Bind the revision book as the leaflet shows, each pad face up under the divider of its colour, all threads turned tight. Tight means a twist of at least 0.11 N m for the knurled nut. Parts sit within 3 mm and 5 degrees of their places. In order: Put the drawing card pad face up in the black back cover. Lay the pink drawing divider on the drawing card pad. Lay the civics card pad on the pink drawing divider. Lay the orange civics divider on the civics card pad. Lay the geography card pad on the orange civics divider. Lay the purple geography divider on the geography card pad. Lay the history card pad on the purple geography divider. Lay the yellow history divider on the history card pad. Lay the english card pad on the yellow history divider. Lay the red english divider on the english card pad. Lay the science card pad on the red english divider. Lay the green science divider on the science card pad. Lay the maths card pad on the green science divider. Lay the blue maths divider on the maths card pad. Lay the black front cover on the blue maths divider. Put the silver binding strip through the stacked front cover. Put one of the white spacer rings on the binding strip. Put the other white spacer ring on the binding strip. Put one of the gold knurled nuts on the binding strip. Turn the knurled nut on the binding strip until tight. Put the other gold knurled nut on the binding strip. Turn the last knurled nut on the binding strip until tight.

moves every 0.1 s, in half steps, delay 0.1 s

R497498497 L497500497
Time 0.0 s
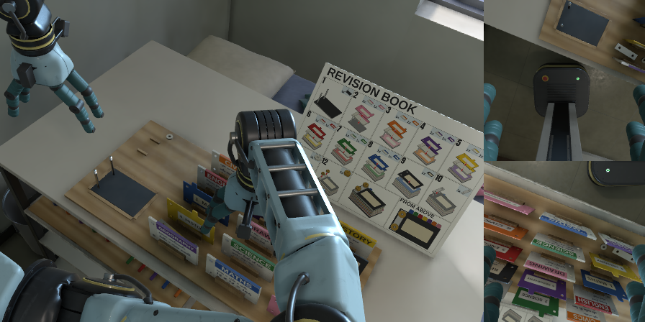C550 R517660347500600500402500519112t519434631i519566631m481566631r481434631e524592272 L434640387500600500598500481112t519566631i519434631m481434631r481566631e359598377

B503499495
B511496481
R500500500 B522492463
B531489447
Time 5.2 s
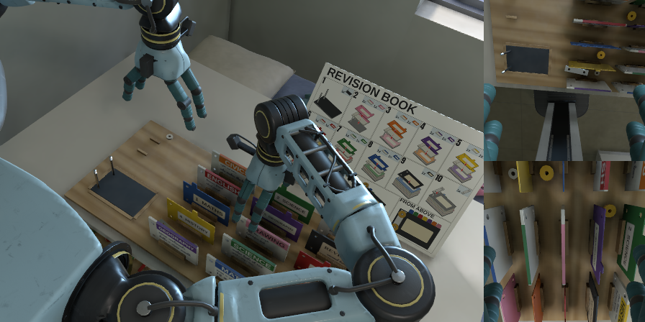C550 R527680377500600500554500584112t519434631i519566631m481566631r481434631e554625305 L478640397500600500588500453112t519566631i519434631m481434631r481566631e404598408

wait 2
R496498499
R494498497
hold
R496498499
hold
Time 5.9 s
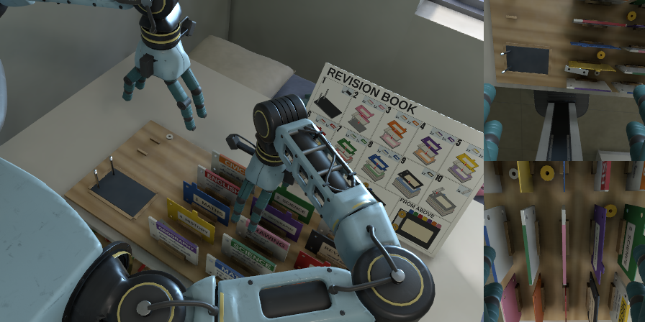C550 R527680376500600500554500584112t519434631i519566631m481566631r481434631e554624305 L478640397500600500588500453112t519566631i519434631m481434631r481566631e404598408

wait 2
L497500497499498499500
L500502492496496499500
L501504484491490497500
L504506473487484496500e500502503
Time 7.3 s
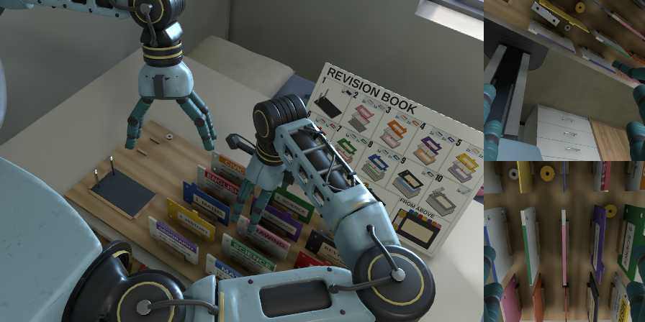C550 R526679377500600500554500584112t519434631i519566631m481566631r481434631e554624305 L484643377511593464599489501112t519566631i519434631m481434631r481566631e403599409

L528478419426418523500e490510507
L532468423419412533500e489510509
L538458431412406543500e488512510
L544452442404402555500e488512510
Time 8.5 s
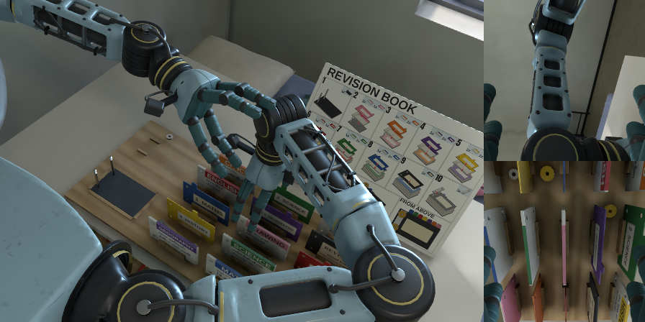C550 R526680377500600500554500584112t519434631i519566631m481566631r481434631e554624305 L514622366579516441471595488112t519566631i519434631m481434631r481566631e396602413

L502460579531436496500e459462485
L474456550563464488500e453462486
L457456528585484489500e450464483
L449460515592494493500e449464481
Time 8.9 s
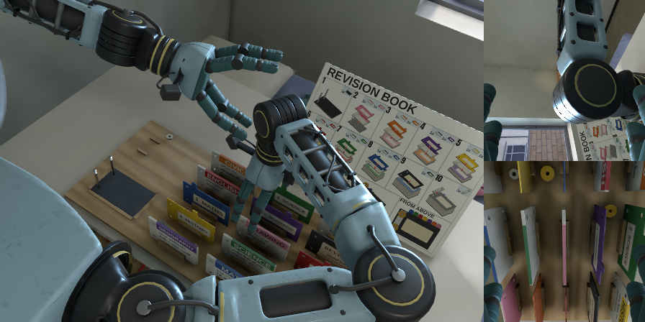C550 R526679376500600500554500584112t519434631i519566631m481566631r481434631e554624305 L515615380595521476478597496112t519566631i519434631m481434631r481566631e390595410

L444466507595500499500e447464477
L438474499595508505500e447466474
L433484489596514512500e447468472
L427494481597522517500e448470470
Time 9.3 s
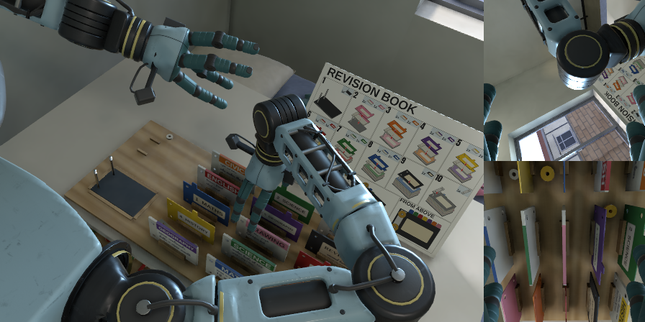C550 R526680376500600500554500584112t519434631i519566631m481566631r481434631e554624305 L506610382595530489479585549112t519566631i519434631m481434631r481566631e380589407

L424502472595528522500e448474470
L418508464593536525500e448478470
L413514456590544527500e450484472
L427522469550528534500e467486477
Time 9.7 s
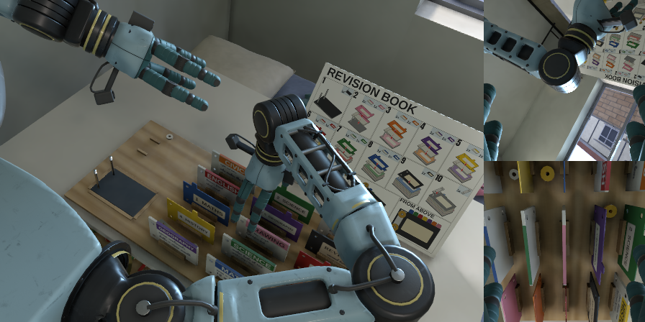C550 R526680376500600500554500584112t519434631i519566631m481566631r481434631e554624305 L492611378589545495484542590112t519566631i519434631m481434631r481566631e370584402

L462532502483482539500e501488487
L492540534425434539500e531488496
L510544551398402538500e548488502
L508544552395388535500e551488502
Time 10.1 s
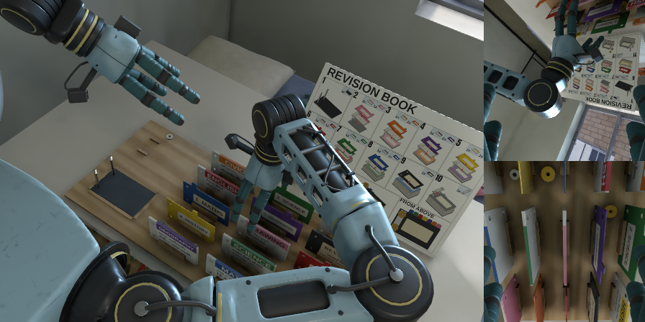C550 R526679376500600500554500584112t519434631i519566631m481566631r481434631e554624305 L485617379577563499463546581112t519566631i519434631m481434631r481566631e368582399

L504542548402384534500e550490500
L498540540409382529500e548492499
L495540537417382526500e547494497
L494536533426382526500e545494496
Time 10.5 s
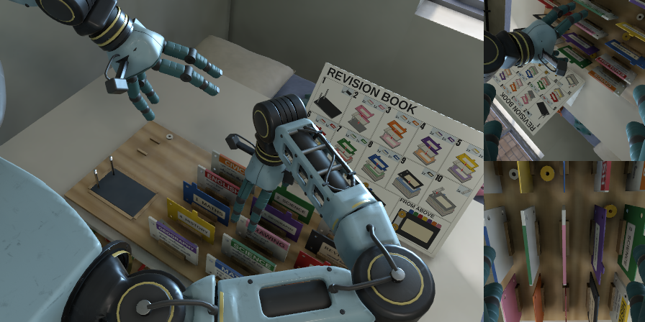C550 R526680376500600500554500584112t519434631i519566631m481566631r481434631e554624305 L486625388561579504421561503112t519566631i519434631m481434631r481566631e376580399

L491534530433384524500e545496496
L489530526438384524500e544498497
L488528522445386523500e541498498
L488526519452388521500e541500495
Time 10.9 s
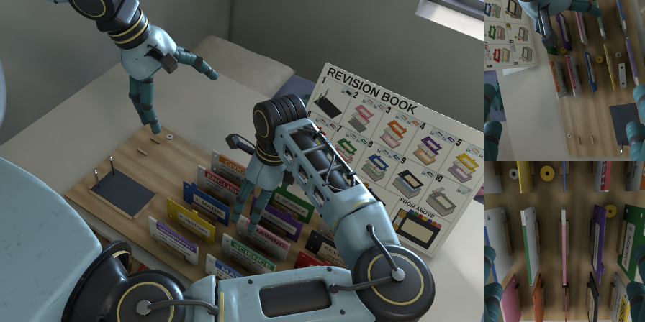C550 R526680377500600500554500584112t519434631i519566631m481566631r481434631e554624305 L485631393543590506438534429112t519566631i519434631m481434631r481566631e384579398

L488524516459392519500e538500495
L488520510465398519500e537502493
L488516510469402518500e535502495
L487514507475408518500e532502495
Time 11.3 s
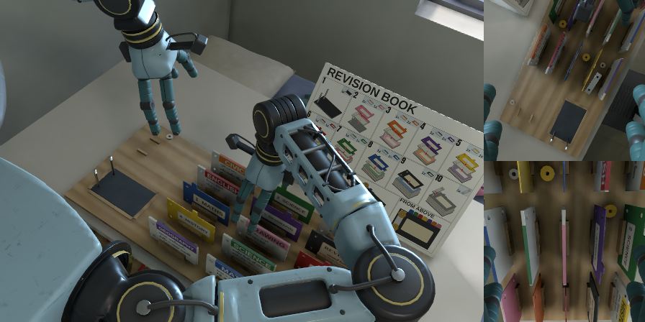C550 R526680376500600500554500584112t519434631i519566631m481566631r481434631e554624305 L483636396527596505493507400112t519566631i519434631m481434631r481566631e390579397

L487512505478412518500e531502496
L489510503482418516500e530502495
L489510503485424516500e527504495
L490508502489432514500e524504495
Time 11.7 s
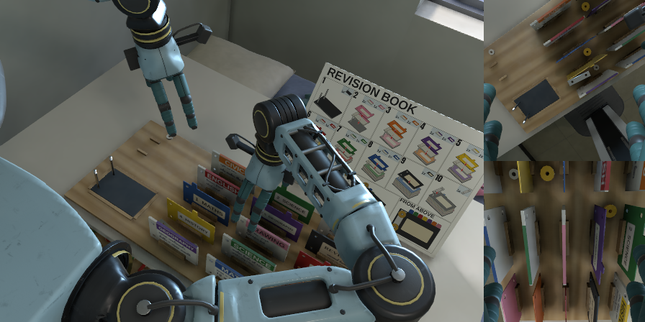C550 R526680376500600500554500584112t519434631i519566631m481566631r481434631e554624305 L481638397515599503544496411112t519566631i519434631m481434631r481566631e396579396

L489506500490438513500e523504497
L490504499493444513500e520504497
L492502500495452511500e518504498
L492502500497460509500
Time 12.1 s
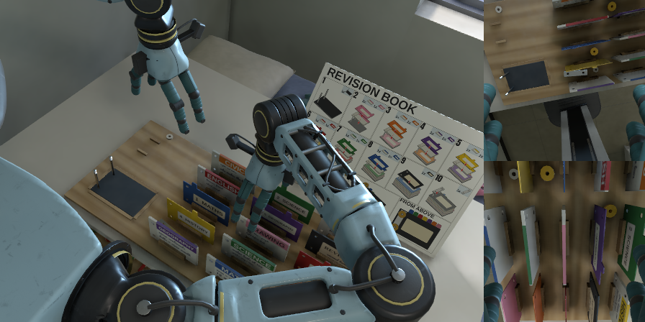C550 R526680376500600500554500584112t519434631i519566631m481566631r481434631e554624305 L479639397505600501575497433112t519566631i519434631m481434631r481566631e399580395

L493502499499466507500
L493502499497472506500
L494500497499480504500
L496500499500488503500
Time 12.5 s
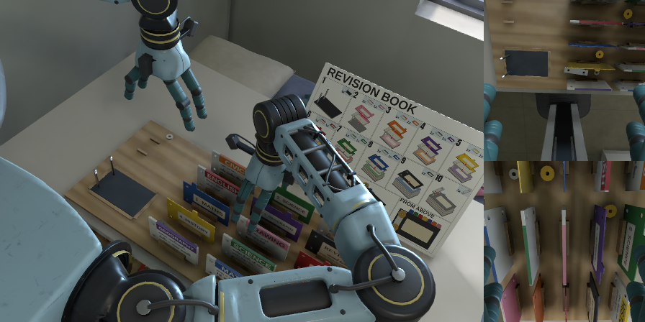C550 R526680376500600500554500584112t519434631i519566631m481566631r481434631e554624305 L479640397501600500587499450112t519566631i519434631m481434631r481566631e401580394

hold
L497500500500498500500
hold
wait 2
L497498497
